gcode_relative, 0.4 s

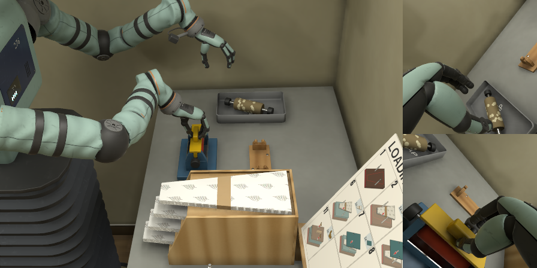R 454 145 100, 4 0 -100, 100 -1 4, 9, tips 12 29 104, 17 50 105, 4 50 105. L 517 337 209, 11 -2 -99, -98 16 -11, 54, tips 12 -6 105, 17 -73 106, 3 -73 105. Base. Camera 566 -916 952, -7 78 -63, 100 4 -6

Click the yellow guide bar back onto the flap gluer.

T1 G91 G1 X-0.4 Y0.1 Z-9.2 A-0.1 B0.3 C0.0 S0.0
T2 G91 G1 X-0.4 Y0.0 Z0.2
